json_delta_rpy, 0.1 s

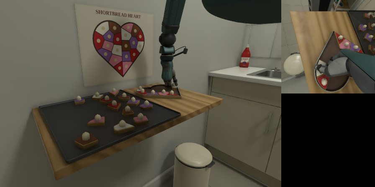R 500 -289 23, 24 -55 -80, -32 73 -60, 0, tips 48 36 121, 20 43 118, 5 40 64. Base. Camera 26 406 234, 68 -68 -30, -71 -71 -1

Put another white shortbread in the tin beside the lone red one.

{"arm": {"position": {"x": 0.2, "y": -0.3, "z": 0.4}}}
